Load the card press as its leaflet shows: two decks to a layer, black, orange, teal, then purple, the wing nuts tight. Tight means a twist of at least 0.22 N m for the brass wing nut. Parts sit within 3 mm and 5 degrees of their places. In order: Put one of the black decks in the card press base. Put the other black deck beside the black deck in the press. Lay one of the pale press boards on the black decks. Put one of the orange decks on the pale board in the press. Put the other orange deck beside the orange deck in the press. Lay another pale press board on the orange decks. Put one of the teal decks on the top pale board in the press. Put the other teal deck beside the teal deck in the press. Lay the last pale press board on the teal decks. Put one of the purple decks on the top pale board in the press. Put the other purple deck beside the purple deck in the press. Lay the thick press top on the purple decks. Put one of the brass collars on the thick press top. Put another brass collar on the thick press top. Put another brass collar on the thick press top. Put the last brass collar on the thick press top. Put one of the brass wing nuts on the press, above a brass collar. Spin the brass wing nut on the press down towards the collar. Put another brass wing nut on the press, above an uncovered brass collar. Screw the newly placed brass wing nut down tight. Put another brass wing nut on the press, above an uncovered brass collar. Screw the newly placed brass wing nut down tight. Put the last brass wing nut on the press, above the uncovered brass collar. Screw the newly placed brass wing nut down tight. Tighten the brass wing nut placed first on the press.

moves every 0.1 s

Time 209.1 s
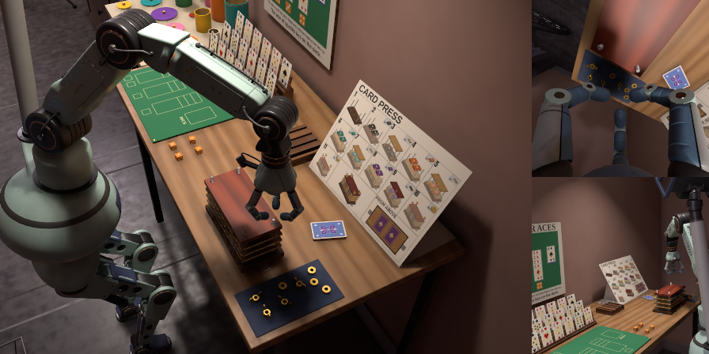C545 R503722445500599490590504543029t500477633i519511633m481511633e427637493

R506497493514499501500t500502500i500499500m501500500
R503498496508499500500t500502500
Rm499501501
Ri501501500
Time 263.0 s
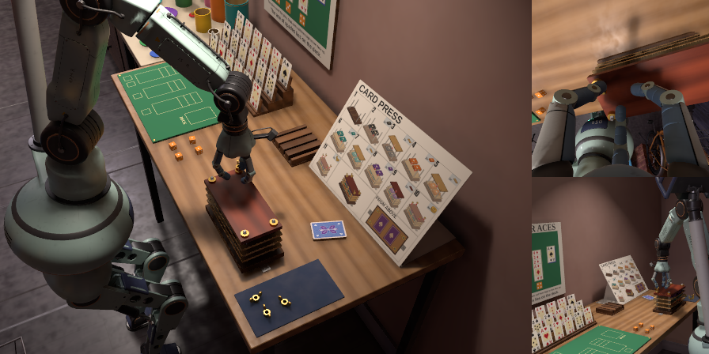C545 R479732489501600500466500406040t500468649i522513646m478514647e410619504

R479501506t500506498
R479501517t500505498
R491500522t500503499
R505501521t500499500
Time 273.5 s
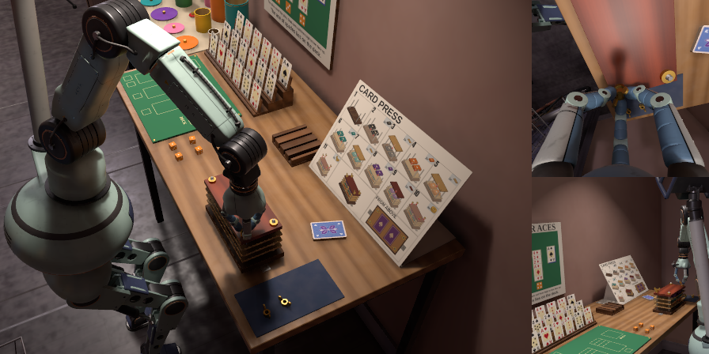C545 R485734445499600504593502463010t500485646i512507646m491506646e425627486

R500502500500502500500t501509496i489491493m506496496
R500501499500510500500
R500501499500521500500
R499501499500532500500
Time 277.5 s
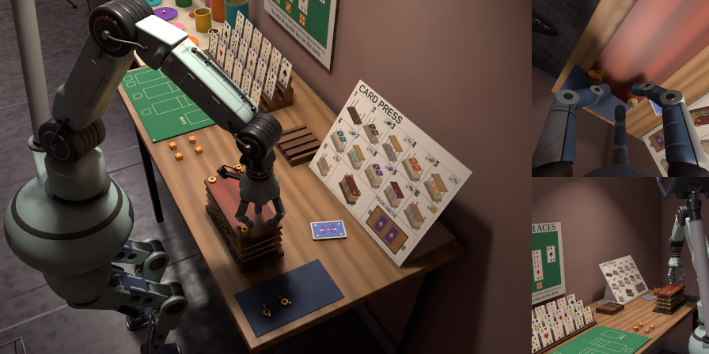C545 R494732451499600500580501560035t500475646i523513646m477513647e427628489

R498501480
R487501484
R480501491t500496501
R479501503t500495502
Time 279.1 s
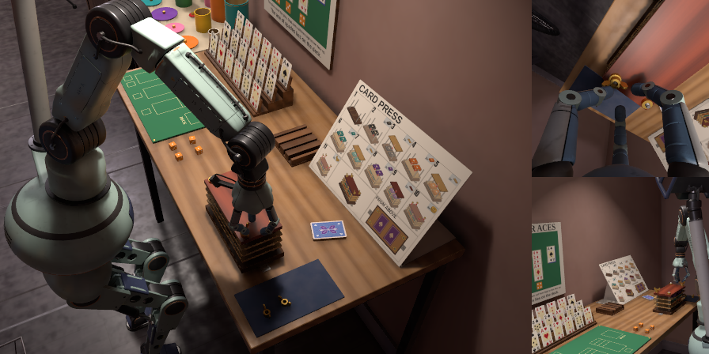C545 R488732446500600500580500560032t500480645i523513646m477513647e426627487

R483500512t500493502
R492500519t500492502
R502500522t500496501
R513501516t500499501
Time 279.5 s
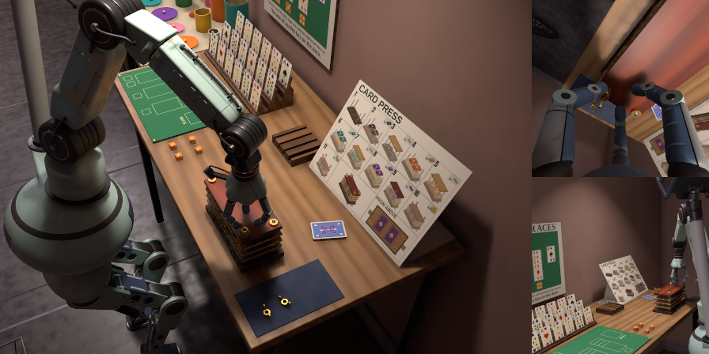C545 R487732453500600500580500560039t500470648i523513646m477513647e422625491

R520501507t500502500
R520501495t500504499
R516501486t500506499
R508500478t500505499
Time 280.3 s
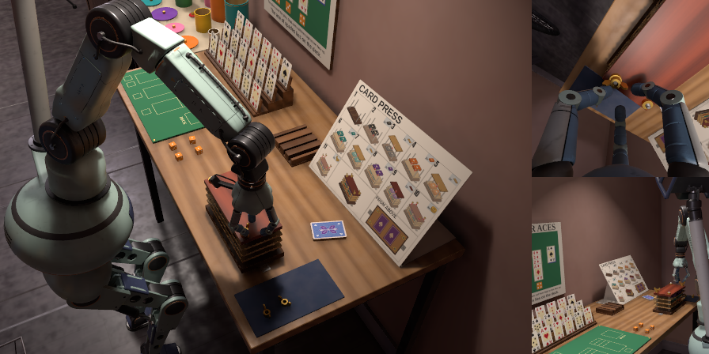C545 R488733445500600500580500560033t500478646i523513646m477513647e426627487

R483501513
R493500520t500495501
R503500521t500497501
R513500515
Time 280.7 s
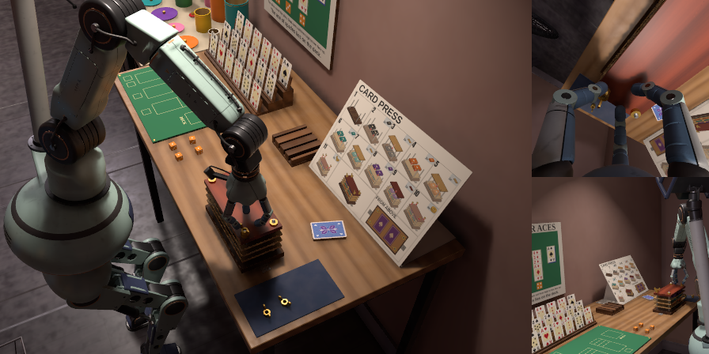C545 R487733453500600500580500560039t500470648i523513646m477513647e423625491

R520500506t500502500
R520501495t500504499
R516501485t500506498
R508500478t500506498
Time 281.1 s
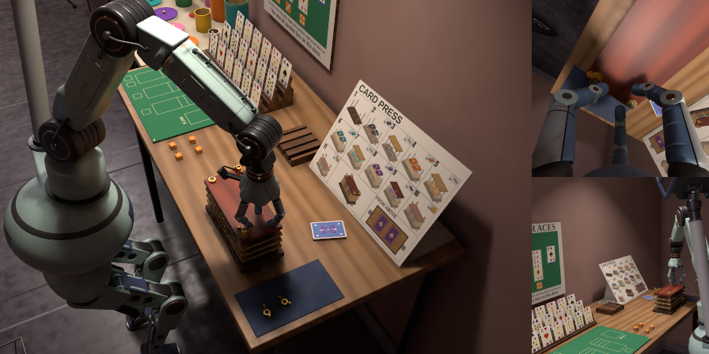C545 R494733451500600500580500559036t500474646i523513646m477513647e428628489

R497500477
R485501484
R479501492t500496502
R479501504t500493503
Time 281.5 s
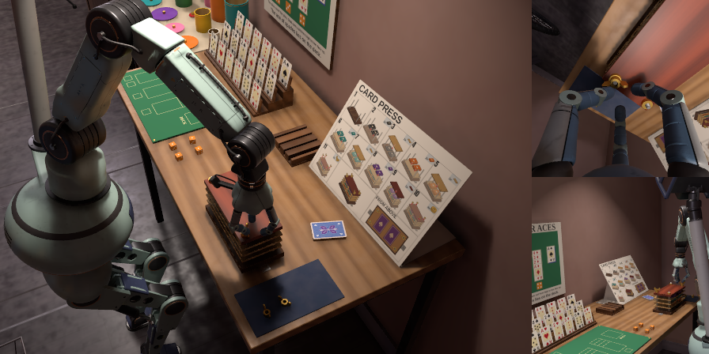C545 R489733446500600500580500560031t500482644i523513646m477513647e426627487

R483502511t500490504
R487503504t500488504
R489505495t500486505
R491505494t500482506
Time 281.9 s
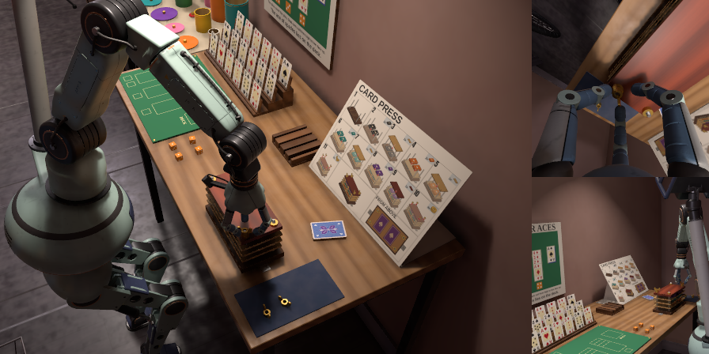C545 R485734446500600500580500560037t500473647i523513646m477513647e423626488

Rt500491502
R500500499t500502499
Rt500506498
hold
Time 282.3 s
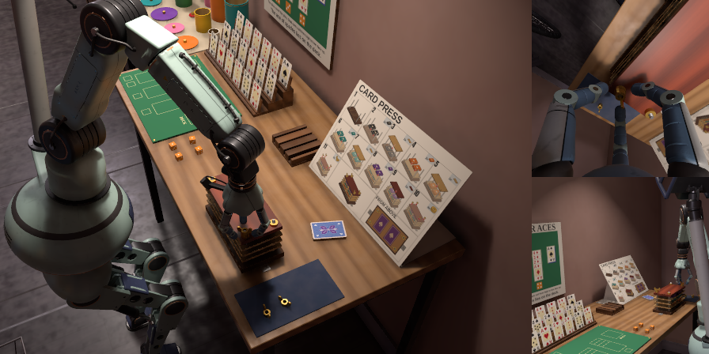C545 R484734446500600500580500560037t500473647i523513646m477513647e423626488

R500500500
hold
hold
R500501500500501500500t500505500i496498500m505498500
R500501500500502500500
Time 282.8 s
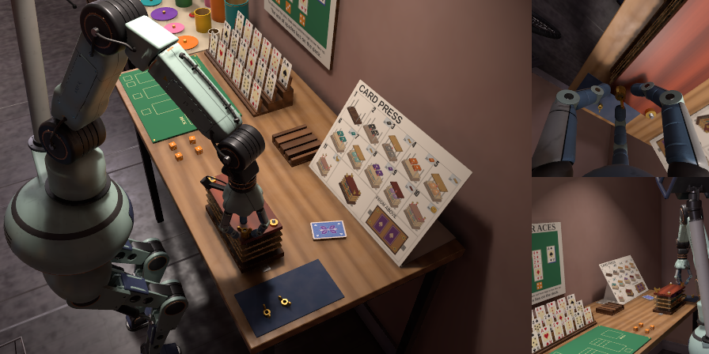C545 R484734446500600500581500559032t500476647i521512646m479512647e424626488

R500502500500503500500t500505500i496498500m505497500
R500502500500503500500t500505500i496497500m500500499
Rt500505500i496497500
Rt500505500i496497500
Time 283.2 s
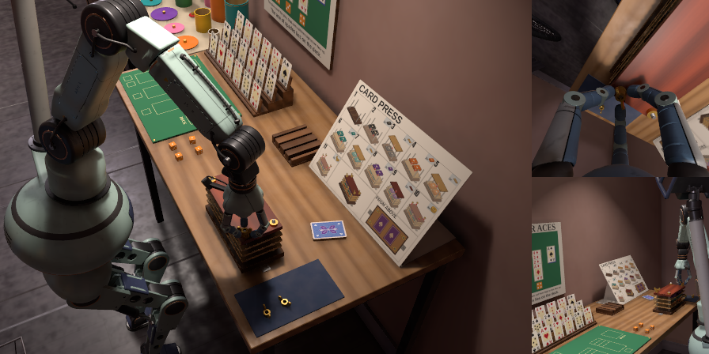C545 R484735446500600500583500556024t500483646i516509646m479512646e424626488

Rt500505500i496498500
R500500500500501500500t500505500i496498500
R500500500500506500500t500503500i496498500
R500500500500514500500t500499500i496498500
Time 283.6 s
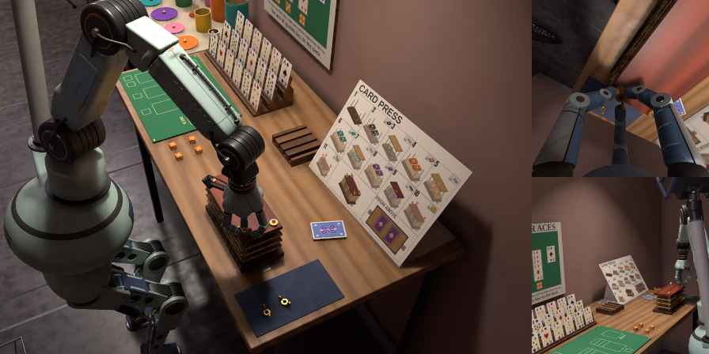C545 R484735445500600500586500551019t500486647i513507647m479512646e424626488

R500500500500527500500t500502499i498499499m501499500
R500500500500538500500t500506497i494497496m505497498
R500500500500545500500t500507497m506497498
R501500501500548500500m504498499
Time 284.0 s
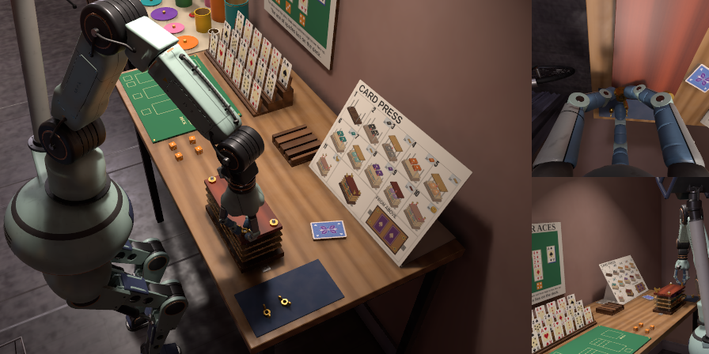C545 R484735445500600500600500495015t500487647i513507646m484510645e424626488

R501500501500549500500i493497496m503499499
R501499500500549500500t500507497i492496496m502498499
R501499500500550500500t500508497i491496496m503498499
R501499500500550500500t500508496i489495495m503498498
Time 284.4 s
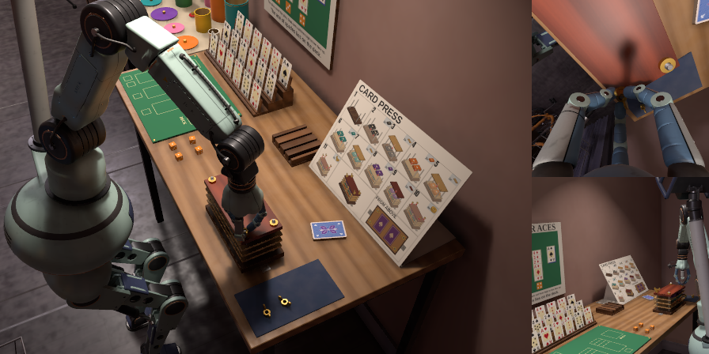C545 R484735446500600500570500429013t500488647i513506646m486508644e424626488

R501499499500550500500t500509496i488495494m504498498
R501499499500550500500
R501499499500550500500
R501499499500549500500
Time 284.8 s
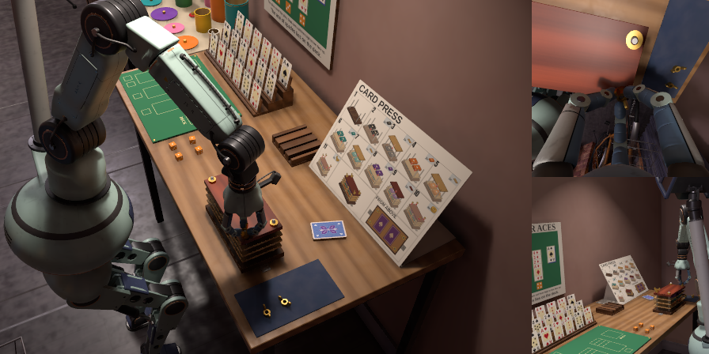C545 R484735446500600500503500400012t500488647i513506646m487507643e424626488

R500499498499547500500
R500499498499543500500
R500499499500532500500
R499499498500520500500
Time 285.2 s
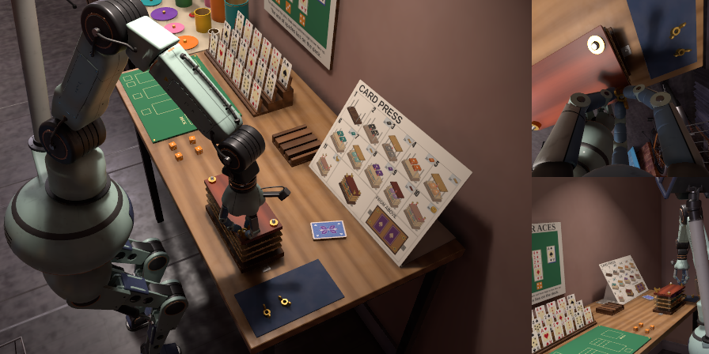C545 R485735446500600500450500414012t500488647i513506646m487507643e424626488

R499499498500510500500
hold
hold
hold
hold
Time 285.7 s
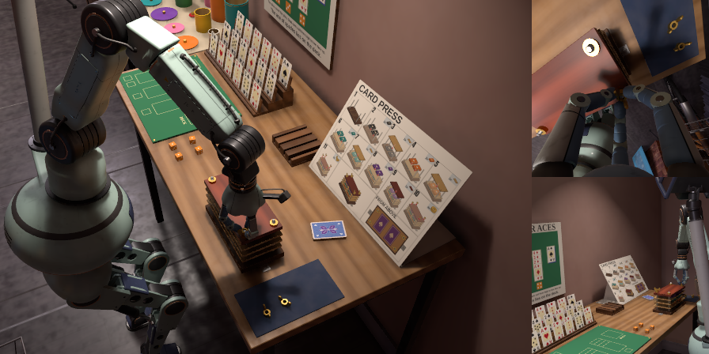C545 R485735446500600500445500416012t500487647i513506646m487507643e424626488

R499499499500506500500
R499499499500514500500
R499500499500527500500
R499499499500538501500
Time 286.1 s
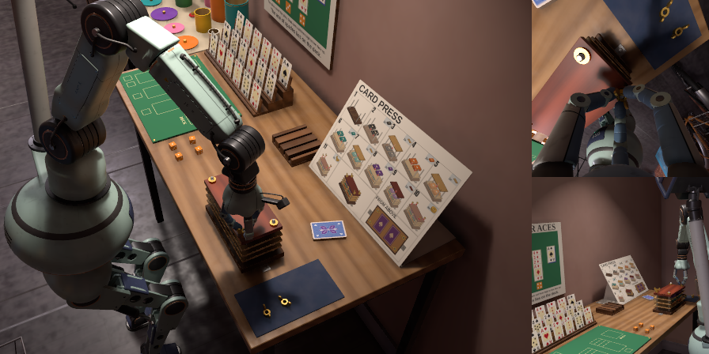C545 R485735446500600500423500436012t500487647i513506646m487507643e424626488

R499499499500543501500
R499500499499541500500
R498499499499532500500
R498499499500520500500
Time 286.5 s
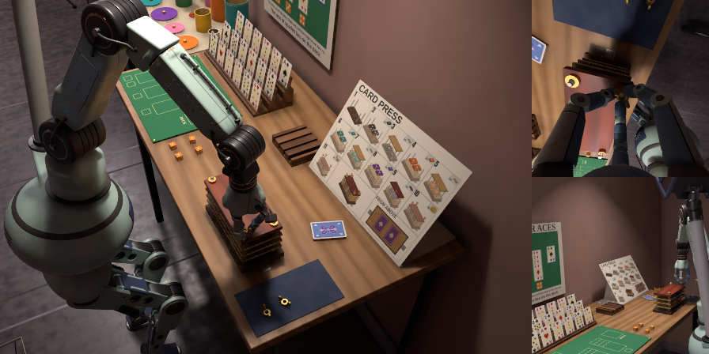C545 R485735446500600500401500484012t500487647i515505647m488507643e424626488

R498500499500510501500
R498500498
R498499498500501500500
hold
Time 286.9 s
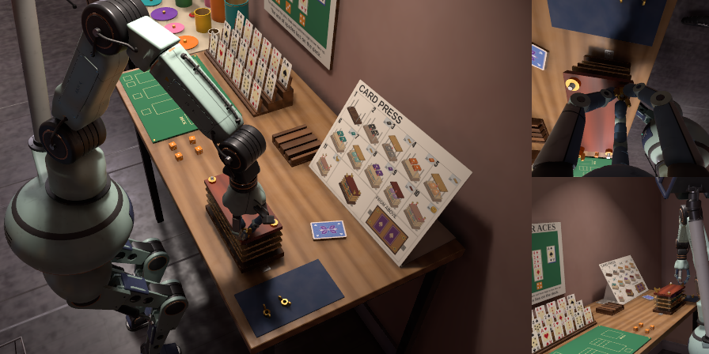C545 R485735446500600500401500489012t500487647i515505647m489506642e424626488

hold
R498500498500506500500
R498500498500513500500
R498500497500522500500
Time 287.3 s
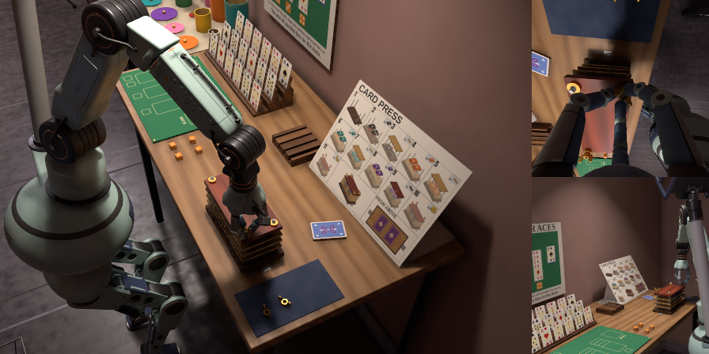C545 R485735447500600500400500503012t500487647i517504647m489506642e424626488

R498500497500528501500
R497500496500525501500
R497500495499518500500
R497500494499510500500
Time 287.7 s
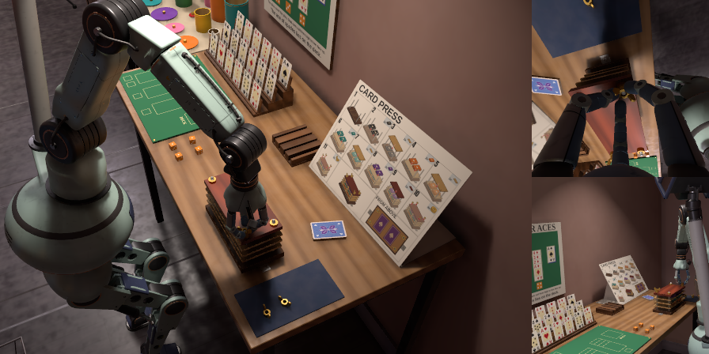C545 R485735447500600500405500532013t500490646i521503647m490506642e424626488

hold
hold
hold
hold
R495499493501494500500t500504497i484495493m499500500
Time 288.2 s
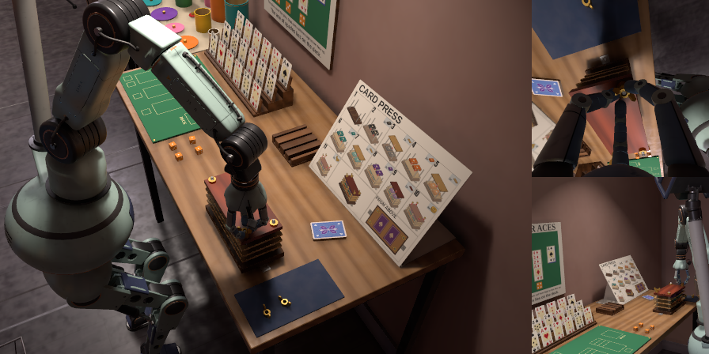C545 R486735447500600499406500533013t500490646i521503648m490506642e424626488

R495499493501487500500t500498499i490499496m496502502
R496500493500484499500t500491500i498503498m493504504
R497498493500485499500t500490501i501505499m492504504
R499492494500491500500t500490501i501506500
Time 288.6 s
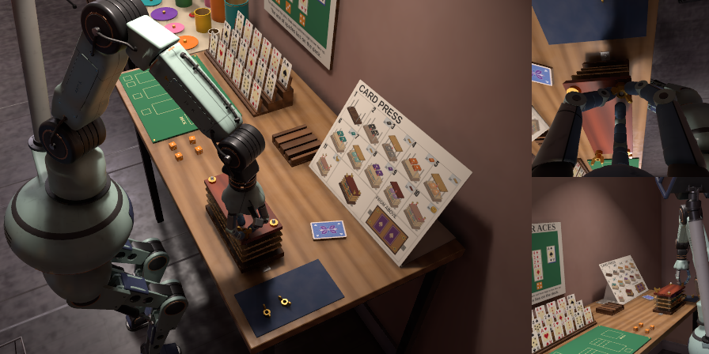C545 R484735447500600500401500512021t500484645i519505646m484509645e424626488

R501485493500496500500t500491501i500507500
R502477491500497499500t500493501i499504501
R502476489500494499500
R504489486500485500500t500502500
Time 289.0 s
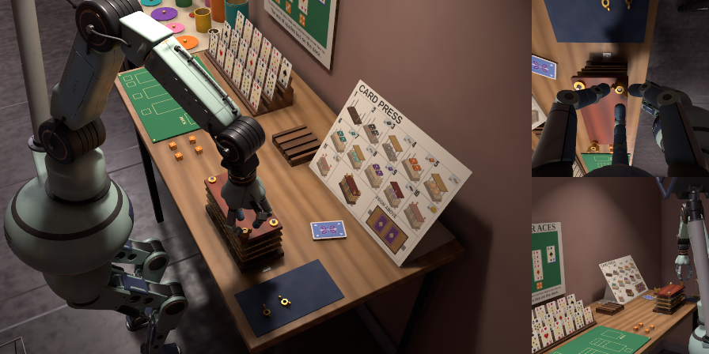C545 R485727444500600500400500504031t500474647i520511647m481510646e421624488

R507503480500477500500t500503500
R508516475500470500500t500503500
R508522473500465500500
R509524474500463500500
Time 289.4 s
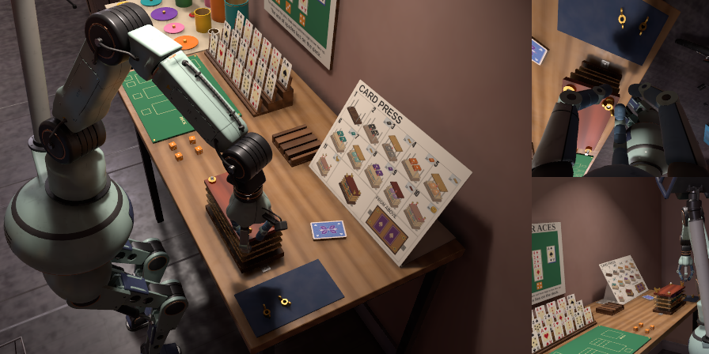C545 R488732434499600501408500462028t500478647i519511647m481510646e428629481

R509524474499463499500
R509524473499463499500
R509523473500463499500
R509524473500463499500
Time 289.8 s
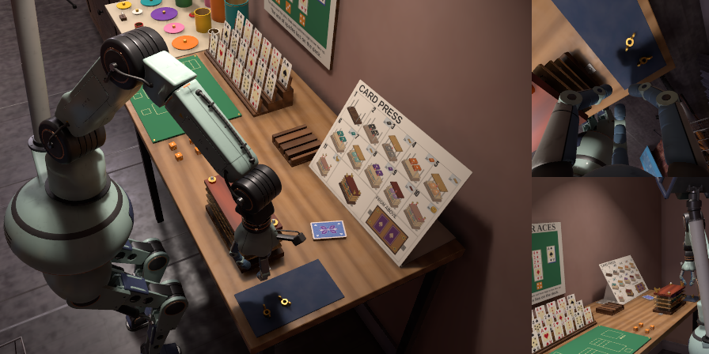C545 R492742422500600500442500419028t500478647i519511647m481510646e435638472

R509524474500464499500
R509525476500469499500
R508524479499475500500
R505519485499484500500
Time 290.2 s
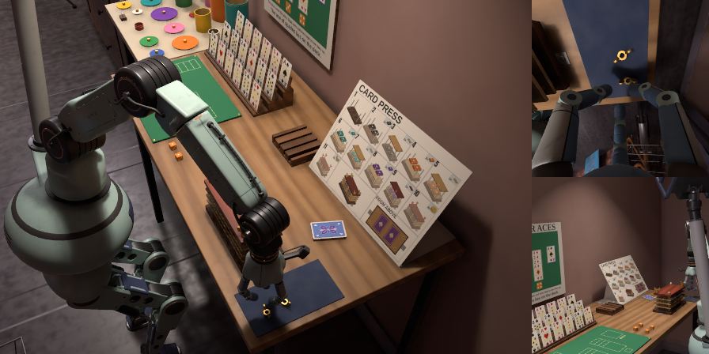C545 R496753412499600500485500401028t500478647i519511647m481510646e441648464

R503513492500493499500
R501507496500498499500
hold
hold
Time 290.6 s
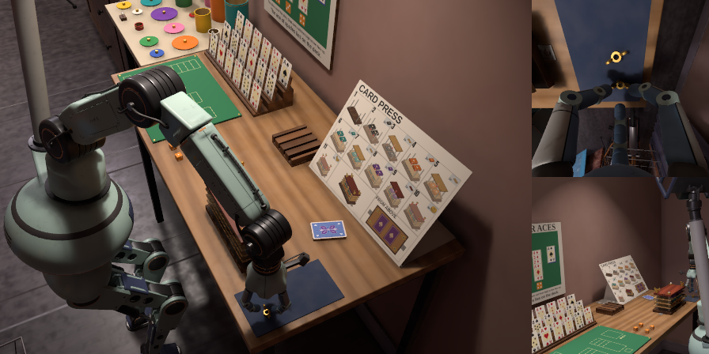C545 R497756409500600500492500400028t500478647i519511647m481510646e442650461

hold
hold
R500503501
R501507501
R502512501
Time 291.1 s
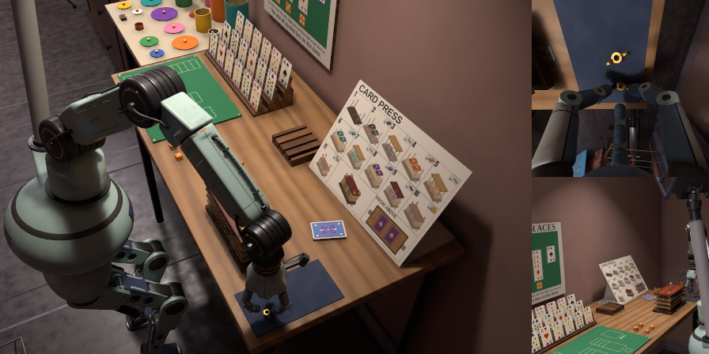C545 R497758410500600500492500400028t500478647i519511647m481510646e443651461

R501515500
R500516500
R500514500
R500510500
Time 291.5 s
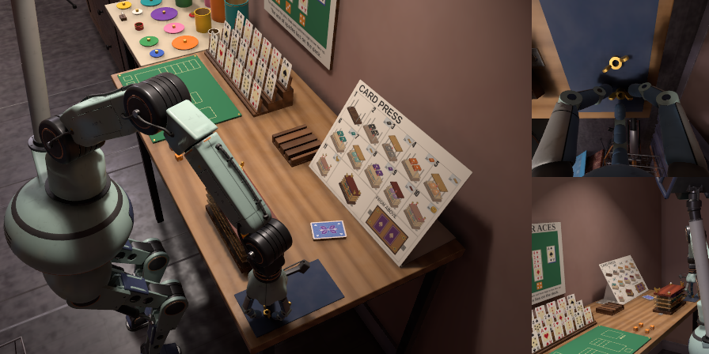C545 R497764410500600500492500400028t500478647i519511647m481510646e444654460

R500505500
R500502500
hold
hold
Rt500506500i495497500m504498500
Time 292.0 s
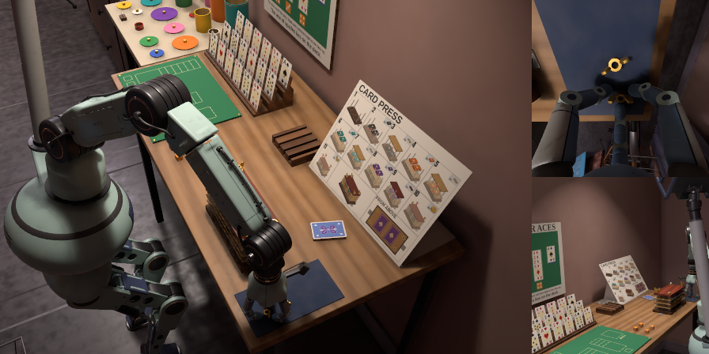C545 R497765410500600500492500400028t500478647i519511647m481510646e445655460

hold
Rt500506500i495497500m504498500
Rt500506500i495497500m504498500
Rt500506500i495497500m504498500
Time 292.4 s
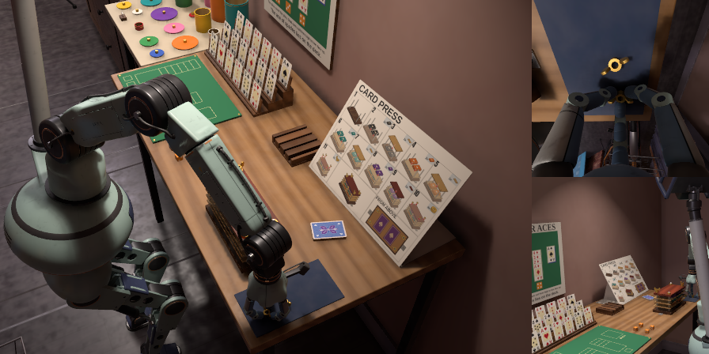C545 R497765410500600500492500400015t500486647i513508647m485508647e445655460

Rt500506500i495497500m504498500
Rt500500499i495497499m500500499
R500502500t500504497i495497497m505497497
Rt500507496i491495495m509495495
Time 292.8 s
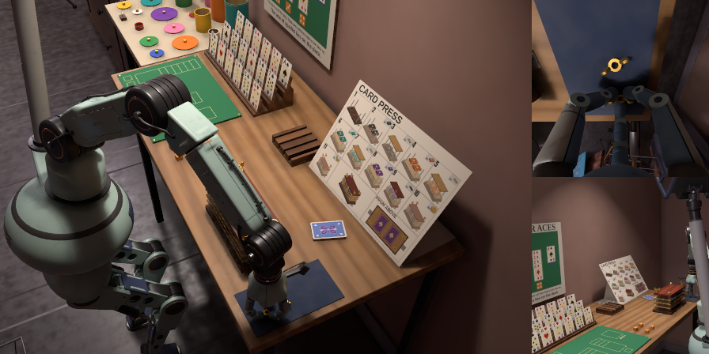C545 R497765410500600500492500400012t500487647i511506647m486508647e445655460

Rt500510495i489494493m513493493
R499500500m512493494
R500498500t500509496i489494494
R500494500
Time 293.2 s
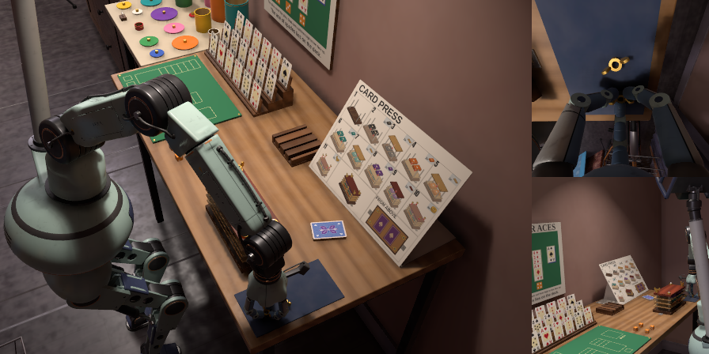C545 R497765410500600500492500400010t500489646i511506646m486507646e445655460

R500491500
R500488500500499500500
R500485500500497500500
R500477500500491500500
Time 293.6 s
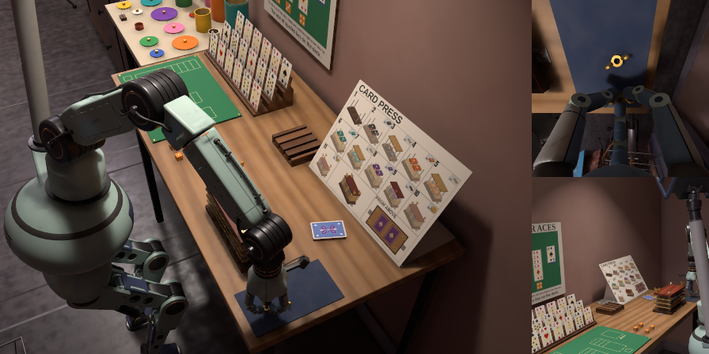C545 R497759410500600500496500400010t500489646i511506646m486507646e443652461

R500465500500482500500
R499455501500473500500
R499451503500467500500
R496455509500464500500
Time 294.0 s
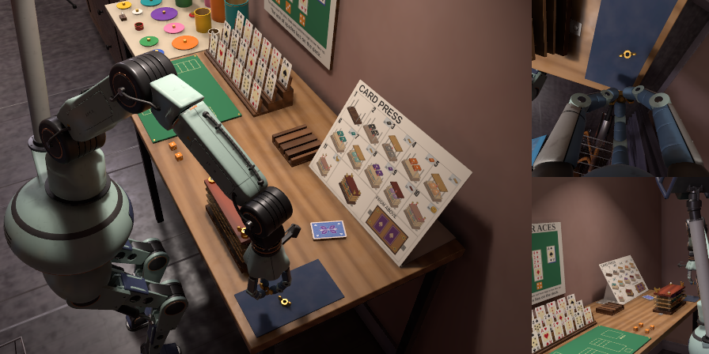C545 R497740411501600499537499407010t500489646i511506646m486507646e438644465

R492464519500463501500
R487475530500463501500
R483484541501462500500
R480489546501463500500
